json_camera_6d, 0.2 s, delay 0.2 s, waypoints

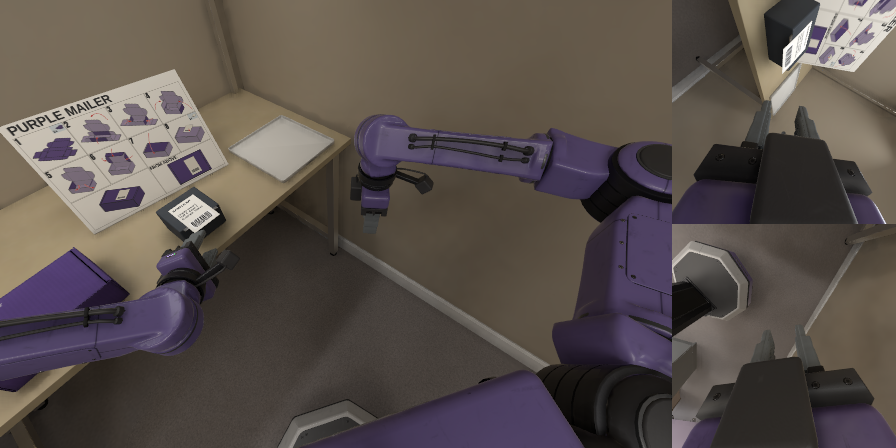R 74 -7 629, 0 61 79, 7 -79 61, 32. L -266 44 577, -17 -43 89, -32 -83 -46, 36. Base. Head -16 52. Camera 644, 0 -62 -79
{"right": {"position": [0.074, -0.007, 0.629], "rotation": [-0.998, -0.053, 0.043, 0.068, -0.787, 0.613], "gripper": 0.032}, "left": {"position": [-0.266, 0.044, 0.577], "rotation": [-0.933, 0.361, 0.001, -0.321, -0.828, -0.461], "gripper": 0.036}, "base": [0.000, 0.000, 0.000], "head": [-0.278, 0.908]}

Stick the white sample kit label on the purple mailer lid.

{"right": {"position": [0.074, -0.007, 0.629], "rotation": [-0.998, -0.053, 0.038, 0.066, -0.786, 0.614], "gripper": 0.032}, "left": {"position": [-0.270, 0.009, 0.623], "rotation": [-0.723, 0.544, -0.425, -0.142, -0.720, -0.680], "gripper": 0.024}, "base": [0.000, 0.000, 0.001], "head": [-0.275, 0.906]}
